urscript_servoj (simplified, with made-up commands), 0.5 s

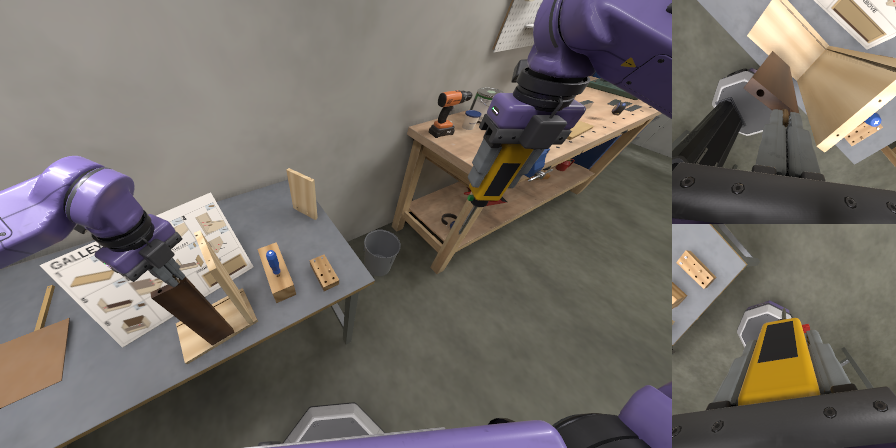R joints 149 57 62 99 -4 -138 -81, 432 -291 520, 1 0 -100, -12 -99 0, 46. L joints 151 73 43 127 74 111 72, 387 291 352, 0 0 -100, 88 -48 0, 6. Torso joints 826. Base. Camera 128 -6 761, 67 -5 -74, -8 -100 0
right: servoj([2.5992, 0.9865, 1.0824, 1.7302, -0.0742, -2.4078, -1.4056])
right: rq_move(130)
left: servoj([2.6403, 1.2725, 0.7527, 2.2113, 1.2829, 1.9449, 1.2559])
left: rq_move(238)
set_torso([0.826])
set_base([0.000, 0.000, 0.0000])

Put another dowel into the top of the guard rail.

right: servoj([2.5964, 0.9790, 1.0829, 1.7217, -0.0725, -2.4082, -1.4075])
right: rq_move(157)
left: servoj([2.6102, 1.2841, 0.7373, 2.2225, 1.2689, 1.9034, 1.2770])
left: rq_move(255)
set_base([0.000, 0.000, -0.0001])
